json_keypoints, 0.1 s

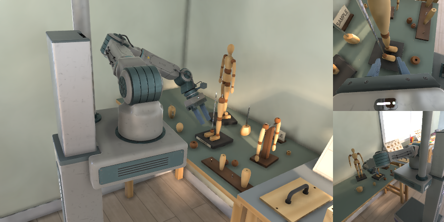R 474 230 94, 28 -55 -79, -89 -46 0, 46. Base. Camera -262 -812 703, 41 81 -41, 90 -44 4
{"arm": {"points": [439.4, 295.8, 187.8, 502.8, 244.9, 93.6, 444.3, 214.8, 93.5]}, "base": [0.0, 0.0, 0.000]}

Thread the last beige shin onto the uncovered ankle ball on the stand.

{"arm": {"points": [403.8, 280.2, 202.7, 462.9, 224.5, 108.5, 402.3, 199.0, 108.4]}, "base": [0.1, 0.0, 0.000]}
